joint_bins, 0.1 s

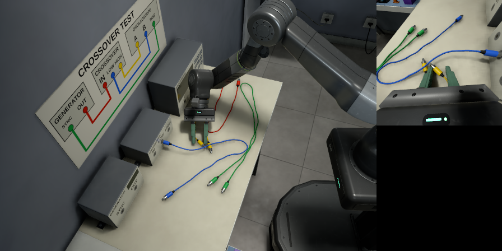R joints 32 74 67 -140 -73 -146, 614 -124 16, 0 73 -68, 100 0 0, 32. Torso joints 512. Camera 522 497 938, 12 -59 -80, -99 -8 -9

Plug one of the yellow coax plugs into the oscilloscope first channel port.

128 128 128 128 128 128 74 128
